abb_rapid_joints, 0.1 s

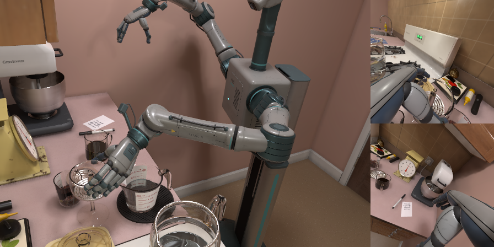R joints 151 43 65 91 -41 -96 67, 532 -153 1254, 0 0 -100, 100 9 0, 93, tips 15 -10 122, 21 103 119, 4 105 123, -13 105 119, -28 101 98. L joints 117 69 66 97 20 78 -61, 679 428 1069, 78 -11 -61, -13 -99 0, 93, tips 14 4 122, 21 -111 114, 4 -111 118, -13 -109 117, -28 -105 96. Torso joints 770. Camera 616 1107 1631, -22 -83 -51, -98 20 9
T_ROB_R: MoveAbsJ [150.9,42.6,65.0,90.6,-41.3,-95.6,67.2], vmax, fine, tool0;
T_ROB_R: g_MoveTo 93.1;
T_ROB_R: Set_thumb [14.8,-9.7,122.0];
T_ROB_R: Set_index [21.3,103.4,119.1];
T_ROB_R: Set_middle [3.9,105.1,122.9];
T_ROB_R: Set_ring [-12.6,105.4,119.5];
T_ROB_R: Set_little [-28.4,101.5,98.4];
T_ROB_L: MoveAbsJ [116.8,69.0,66.0,97.3,19.8,78.1,-61.4], vmax, fine, tool0;
T_ROB_L: g_MoveTo 93.1;
T_ROB_L: Set_thumb [14.5,4.3,122.1];
T_ROB_L: Set_index [21.1,-111.4,113.6];
T_ROB_L: Set_middle [3.7,-111.2,118.5];
T_ROB_L: Set_ring [-12.7,-109.4,117.3];
T_ROB_L: Set_little [-27.9,-105.3,95.9];
Set_torso [770.1];

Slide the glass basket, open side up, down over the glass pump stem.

T_ROB_R: MoveAbsJ [150.9,42.7,64.9,90.7,-41.3,-95.6,67.2], vmax, fine, tool0;
T_ROB_L: MoveAbsJ [116.1,69.2,65.5,97.7,19.1,77.6,-60.1], vmax, fine, tool0;
T_ROB_L: g_MoveTo 85.5;
T_ROB_L: Set_thumb [14.5,-7.2,123.5];
T_ROB_L: Set_index [21.0,-109.1,114.6];
T_ROB_L: Set_middle [4.0,-107.6,118.9];
T_ROB_L: Set_ring [-11.7,-104.3,119.2];
T_ROB_L: Set_little [-27.9,-105.5,96.1];
